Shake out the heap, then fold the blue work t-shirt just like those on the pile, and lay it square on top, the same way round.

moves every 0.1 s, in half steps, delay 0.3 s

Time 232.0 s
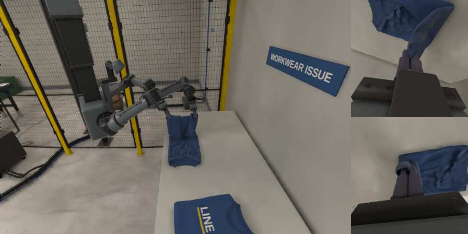C530 R530666539522597505499505400007e457603489 L479666539544588481501521598008e396608604

R502498528 L502500528 B492488500
R500500530 L500500528 B493488500
R500502528 L500500526 B493488500
R504500524 L502500524 B493489499
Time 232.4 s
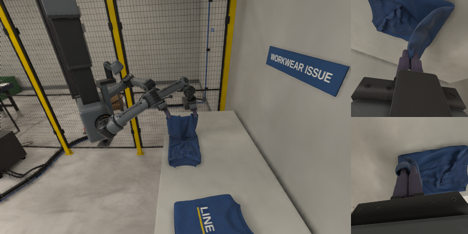C530 R530666538522597505499505400007e456604490 L479666539544588481501521598008e395608602

R504498522 L502500522 B494490499
R500500520 L500500520 B495491500
R500500520 L502500520 B496492500
R501500516 L501500516 B496493500
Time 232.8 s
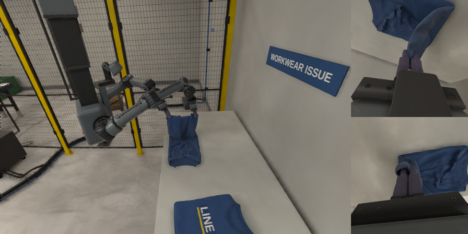C530 R530666538522597505499505400007e455606492 L479666538543588481501521598008e393608600

R501500512 L501500512 B496494500
R501500510 L501500510 B497496500
R501500508 L501500508 B498497500
R500500506 L501498508
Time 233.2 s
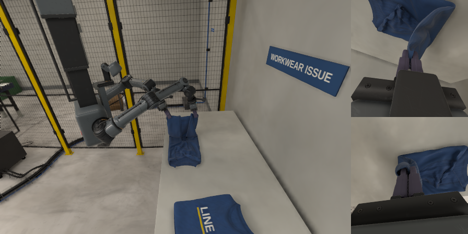C530 R530666538522597505499505400007e454608493 L480666538543588481501521598008e393608598

R502500502 B500499500
hold
hold
hold
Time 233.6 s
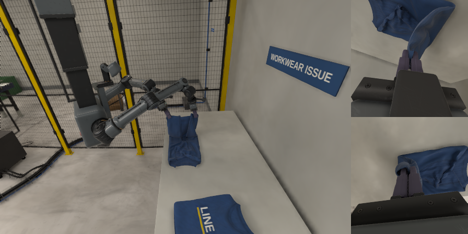C530 R530666538522597505499505400007e453609494 L479666539543588481501521598008e392608598

R500500500
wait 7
B497495500
B489484500
B482473500
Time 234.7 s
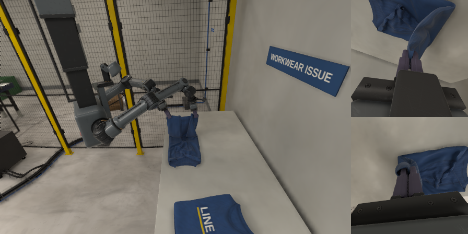C530 R531666538522597505499505400007e453609494 L480666538543588481501521598008e392608598

B479470499
B483476499
B492488500
hold
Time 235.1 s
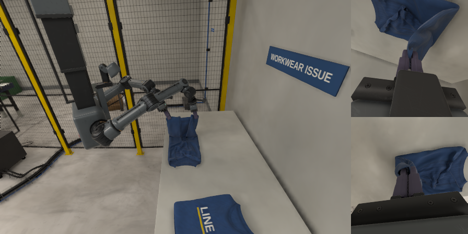C530 R530666528522597505499505400007e452609482 L479666529543588481501521598008e392608586

hold
hold
hold
hold
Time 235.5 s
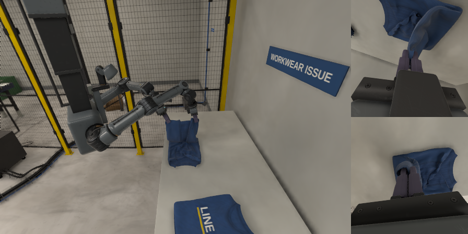C530 R530666522522597505499505400007e452609478 L479666523544588481501520598008e391608583

hold
hold
hold
hold
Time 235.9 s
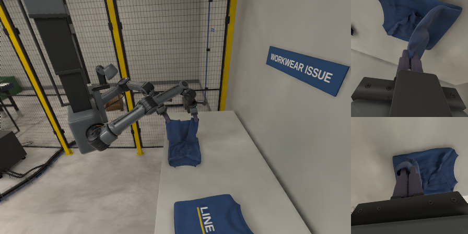C530 R530666522522597505499505400007e452609478 L478666523543588481501521598008e391608583

hold
R501518484506500500500 L501516486502500500500
R499536468512500499500 L500534470
R501538460514500499500 L499542458502500500500
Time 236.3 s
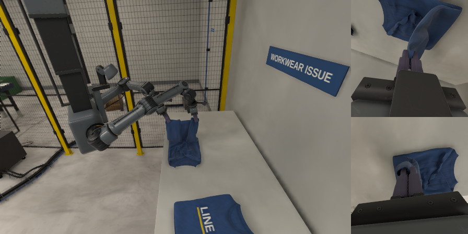C530 R530666522522597505499505400007e452609478 L478666523543588481501521598008e391608583

R501538464514500501500 L499540460504500500500
R499540468514500501500e515512413 L499540468504500500500
R499540468514500499500 L499540468504500500500
R499538464514498499500 L499540464504500500500
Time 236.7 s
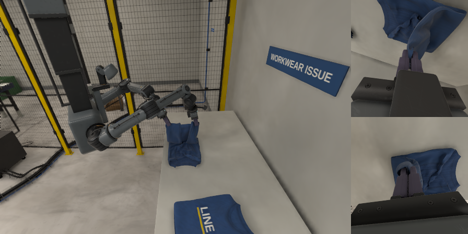C530 R530673515523597513499513401007e459610456 L479673516543588483501519598008e395612578

R499538462514498501500 L499538464
R499538464514500501500 L499540464504498500500
R499540468514500499500 L499540466
R500542470514500499500 L499542468502500500500
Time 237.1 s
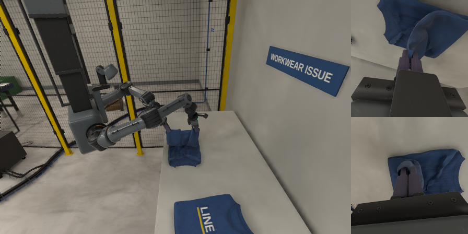C530 R530682508523595523500524403007e461614438 L478682508544589485501516599008e398616572

R500546472512500501500 L500544472
R500546474510500501500 L500546476502500500500
R500546474510500499500 L500546476
R500544474512500499500 L498544474502500500500
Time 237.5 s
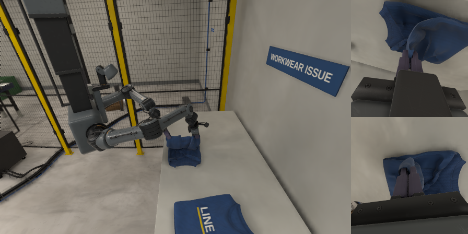C530 R530691501523592532500533406007e462621424 L478691501544589487500514599008e401620565

R500546474512500499500 L498546474
R500546474512500499500 L500544474502500500500
R498546474512500501500 L500546476
R500546474510500501500 L500544474502500500500
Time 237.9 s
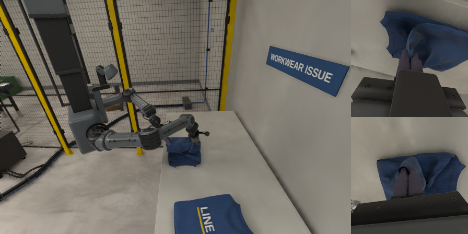C530 R530702495523589540500541409007e460629415 L478702495544589489500512599008e403626559

R500542476510500499500e490518475 L498542474e509556481
R499526484e493508483 L499526486e507552493
Le502522502
hold
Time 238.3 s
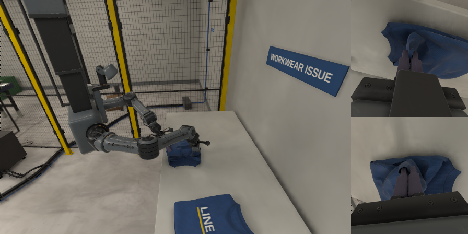C530 R530712489522585547499548413007e458635408 L478712489544589490500511599008e405635553

hold
hold
hold
R500500502
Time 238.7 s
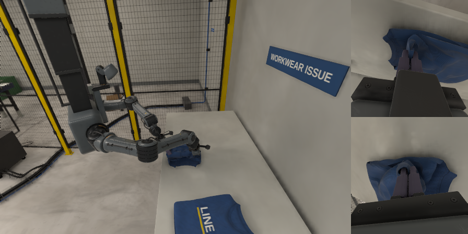C530 R530714488523584549500550413007e458635407 L478714489544590490500511599008e406638553

hold
hold
hold
R500500500
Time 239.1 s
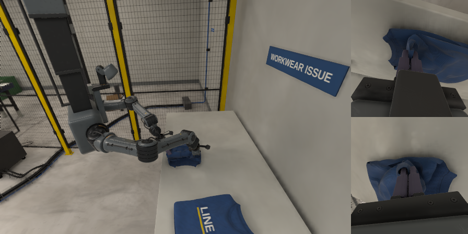C530 R530714488523584549500550413007e458635407 L478714489544590490500511599008e406637553

hold
L500502500
R502506498498500500500 L500506496
R502512494496500500500 L500512494496500500500
R500514494496500500500 L500514494
R500512496496500500516 L500512496496500500515
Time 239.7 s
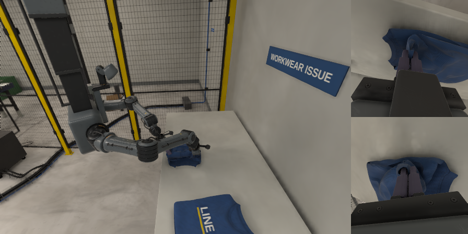C530 R530715488523585548500549413007e458635408 L478715488543590490500511599008e406638553

R502510494494500500500 L502510494494500498500
R502508494492500501500 L502508494
L500504496498500500500
hold
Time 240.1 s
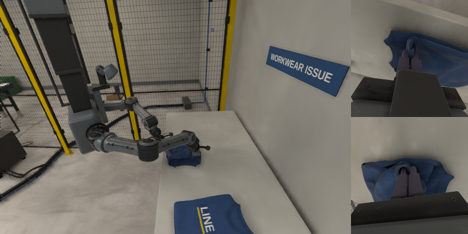C530 R530717487523587545499546411007e459635409 L478717487544589487500515599008e406640554

hold
hold
hold
hold
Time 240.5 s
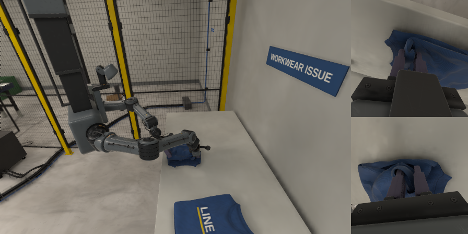C530 R530718486522588543499544410023e459635410 L478718486544589486500516599023e406641554

hold
hold
L500498502
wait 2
R500500498498500500500 L500502498
R499502490492500499500 L501504490494500500500
R501504484486500499500 L500504480488500501500
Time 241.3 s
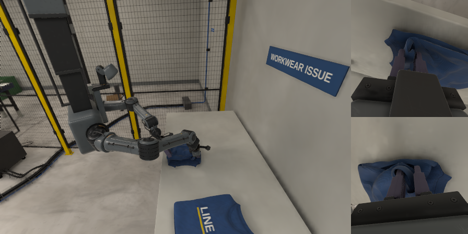C530 R530718486522588543499544410023e459635410 L478718487544589486500515599023e406641555

R500506480484500501500 L502504476486500499500
R500504478484500501500 L502504474486500499500
R500504478484500499500 L502506474486500501500
R500504478484500499500 L502504474486500501500
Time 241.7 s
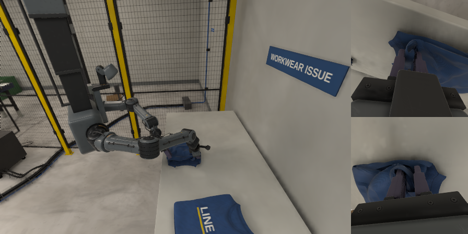C530 R530719483523591535499536407023e460633412 L479718483544588480500523597023e406643556

R500504476482500501500 L500502476486500499500
R500502476482500501500 L500500476486500499500
R500500476484500499500 L500498474486500499500
R500500474484500499500 L500498472484500501500
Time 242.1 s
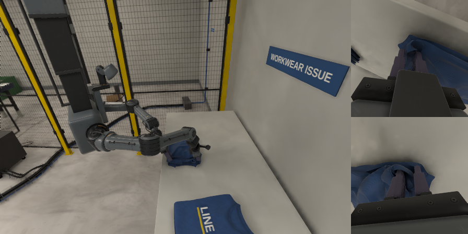C530 R530719478523595523499524403023e461631415 L479719477544585471500533594023e406647557

R500502472482500501500e505500514 L500498474484502501500
R500498476484500501500e505504512 L500496476486500499500
R498482478486500501500e500492506 L498484480488500499500
R496466480490500501500e498482504 L495468482490500501500
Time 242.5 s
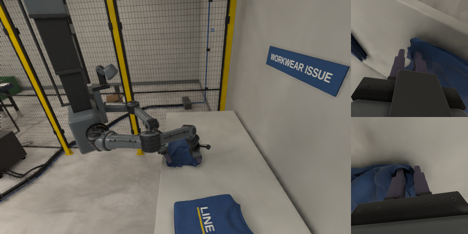C530 R530720472523597511500511401023e462630418 L479719471543581461500544590023e405650558

R499458482490500499500 L497460484490500501500
R497460482490500501500 L497460486490500501500
R495460482492500501500 L495460486492500499500
R497462482492500501500 L497464486492500499500
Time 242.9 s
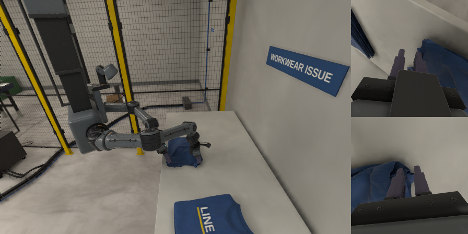C530 R530713467523597502500502400023e461627418 L479713467543577454500551586023e405650559

R497476488494500500500 L497478490
hold
hold
R500502500
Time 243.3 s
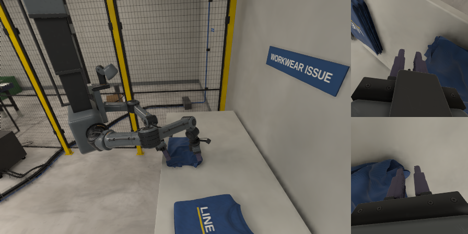C530 R529706464522597497500497400023e460623418 L478706464544575450500556583023e405648561

hold
hold
B502504500
B508513500
L500500504 B516526499
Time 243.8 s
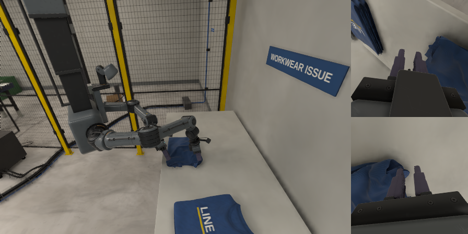C530 R529706464522597497500497400023e460624419 L478706464544575450500556583023e405648561

B522538499
B526545499
B526546499
B524542499
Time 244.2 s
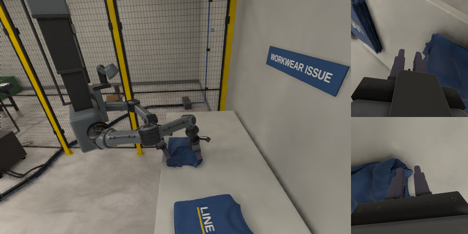C530 R529706472522597496499496400023e460624430 L478706472544574450500556583023e405648573

B519533499
B513521499
hold
hold
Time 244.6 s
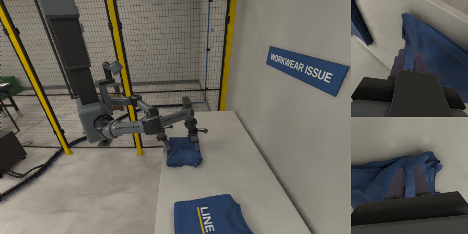C530 R529706496522597497499497400023e460624451 L478706496544575450501556583023e406648594

hold
hold
hold
hold
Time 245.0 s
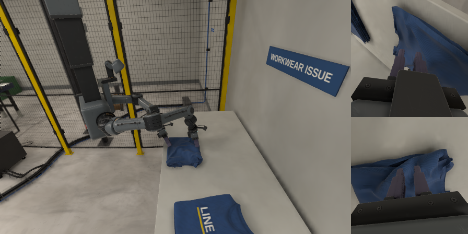C530 R529706498522597496499496400023e460624453 L478706499544574449501556583023e406648596

hold
R500500504500500500506 L500500504502500500506
R499502534496500500500 L503504532508502503500
R497506564494500500512 L507506564517502507512
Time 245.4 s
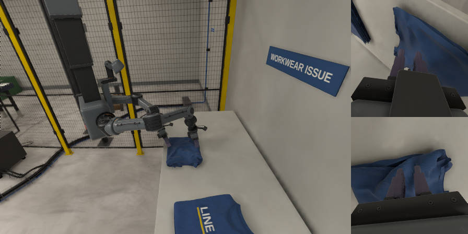C530 R529706499522597497499497400023e460624453 L478706499544575450501556583023e406648596

R498506580494500500500 L510506579523502506500
R498506578492500501507 L508506578523504508519
R496506575492500501500 L508506574521504508500
R496508575492500501506 L508506574521502506506
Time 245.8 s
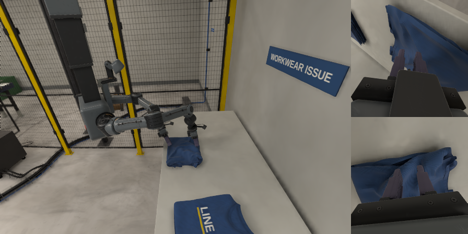C530 R529707508522597494499494400035e463623465 L479707509541580456500548588026e406644598

R498506576494500500500 L508506576523502506500
R496506577494500500507 L508506578523502508507
R496506577492500501500 L508506576523502508500
R498508572492500501500 L508506572521504506500
